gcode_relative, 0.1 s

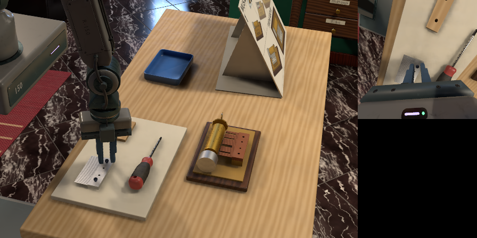R 416 -128 38, -1 0 -100, 88 47 -1, 16. Base. Camera 824 -1094 898, -20 79 -58, 96 27 4

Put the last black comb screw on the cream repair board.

G91 G1 X0.0 Y0.0 Z0.0 A0.0 B0.0 C0.0 S22.9
